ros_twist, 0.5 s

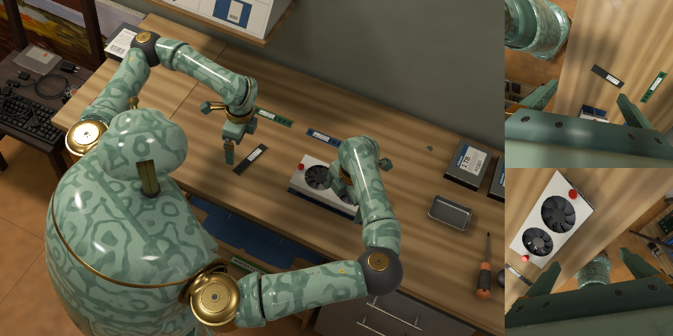R 546 -175 160, 0 0 -100, -17 -99 0, 110. L 446 127 165, -1 0 -100, 87 49 -1, 110. Base. Camera -130 -583 1419, 37 42 -83, 77 -64 2

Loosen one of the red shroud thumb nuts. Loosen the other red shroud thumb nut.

right_twist: {linear: {x: 0.000, y: 0.000, z: 0.000}, angular: {x: 0.00, y: 0.00, z: 0.00}}
right_gripper: {position: 0.110}
left_twist: {linear: {x: 0.000, y: 0.000, z: 0.000}, angular: {x: 0.00, y: 0.00, z: 0.00}}
left_gripper: {position: 0.110}
cmd_vel: {linear: {x: 0.025, y: -0.026}, angular: {z: 0.017}}
